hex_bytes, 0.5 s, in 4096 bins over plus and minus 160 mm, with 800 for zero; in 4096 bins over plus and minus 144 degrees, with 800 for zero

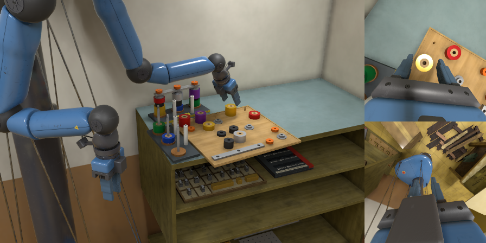R -202 684 915, 0 100 0, -35 0 -94, 30. L 205 730 1631, 34 88 33, 70 0 -71, 61. Base. Camera 808, -1 46 89, 100 1 0

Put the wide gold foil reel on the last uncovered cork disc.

800800800800800800ADE7EF80283F80080080058F800800800
